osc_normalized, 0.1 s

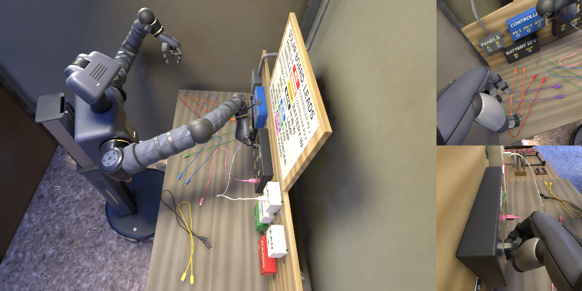R 659 -199 192, 49 -38 -78, -61 -79 0, 0, tips 10 43 121, 16 62 125, 7 46 63, -10 43 56, -22 42 51. L 384 286 364, -7 -25 -97, -96 27 0, 24, tips 15 -20 125, 16 -74 126, 6 -44 74, -10 -41 66, -21 -39 60. Base. Camera 253 -740 1116, 21 52 -83, 95 -31 5

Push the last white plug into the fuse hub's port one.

[0.001, -0.006, 0.002, 0.000, 0.000, 0.000, 1.00, 0.000, 0.000, 0.000, 0.000, 0.000, 0.000, 0.000, 0.000, 0.000, 0.000, 0.000, 0.000, 0.000, 0.000, 0.000, 0.000, 0.000, 0.000, 0.000, 0.000, 0.000, 0.49, 0.000, 0.000, 0.000, 0.000, 0.000, 0.000, 0.000, 0.000, 0.000, 0.000, 0.000, 0.000, 0.000, 0.000, 0.000, 0.000, 0.000, 0.000]
